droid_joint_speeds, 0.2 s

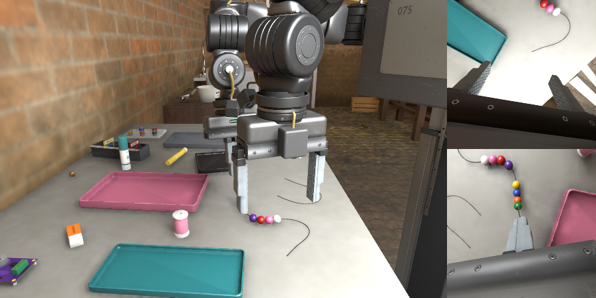R joints 94 21 -102 94 -67 5 81, 546 -98 69, 3 21 -98, 99 -12 0, 0. L joints 111 9 -126 85 -60 24 67, 581 127 118, -1 0 -100, -99 15 1, 100. Torso joints 705. Base. Camera 808 463 331, -37 -87 -33, -92 40 -2

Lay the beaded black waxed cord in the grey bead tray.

[0.00, 0.00, 0.00, 0.00, 0.00, 0.00, 0.00, 1.00, -0.02, -0.02, -0.08, 0.09, 0.12, -0.05, -0.50, 0.45, 0.000, 0.000, 0.000, 0.00]
